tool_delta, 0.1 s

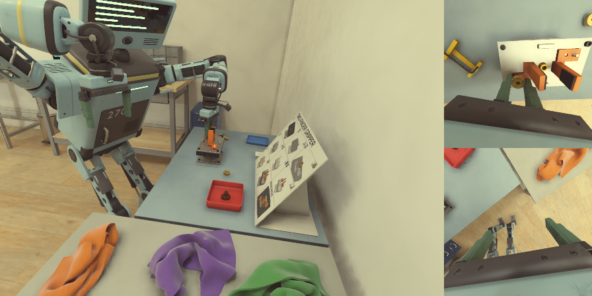R -306 238 632, 0 100 0, -50 0 -87, 110. L -35 426 1012, 0 100 0, -39 0 -92, 26. Base. Camera 531, 3 45 89, 100 -7 0

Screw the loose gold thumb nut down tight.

R500500499500500500500 L500500500500500556491
